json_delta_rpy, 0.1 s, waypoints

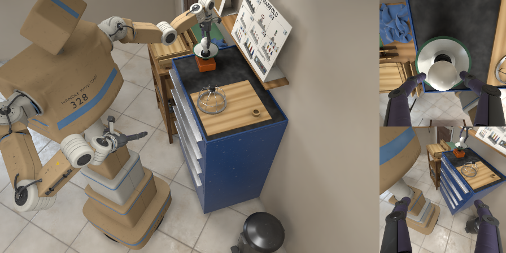R 316 -72 341, -24 73 -64, 94 34 4, 126, tips 0 -74 146, 0 74 147. L 238 758 174, 0 0 -100, 70 -72 0, 68, tips 0 43 146, 0 -42 147. Base. Camera 862 -518 1227, -31 52 -79, 88 48 -3

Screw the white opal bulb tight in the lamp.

{"right": {"position": {"x": -0.2, "y": 0.0, "z": 0.1}, "rotation": {"roll": 0.1, "pitch": 0.0, "yaw": 0.0}}, "left": {"position": {"x": -0.7, "y": -0.7, "z": 0.6}, "rotation": {"roll": 0.1, "pitch": 0.0, "yaw": 40.7}, "thumb": {"thumb_x": 0.0, "thumb_y": -0.2, "thumb_z": 0.0}, "index": {"index_x": 0.0, "index_y": 0.2, "index_z": 0.0}}, "base": {"forward": -0.4, "left": 0.4, "turn_left": 0.0}}
